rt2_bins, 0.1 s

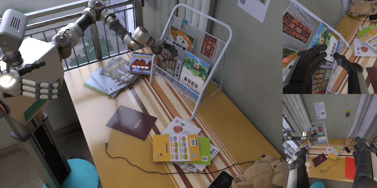R 419 -146 856, 50 81 -33, 85 -53 -3, 126, tips 0 -75 145, 23 74 147, 0 74 147, -23 74 147. L 551 621 415, 76 23 -61, -9 -89 -45, 16, tips 0 18 145, 23 -16 146, 0 -16 146, -23 -16 147. Base. Camera 1005 -575 1444, -34 60 -72, 89 45 -4

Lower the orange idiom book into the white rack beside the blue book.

0 128 128 128 128 128 128 0 128 128 128 128 128 128 128 128 128 128 128 128 129 112 119 134 132 123 223 128 128 128 128 128 128 128 128 128 128 128 128 128 128 128
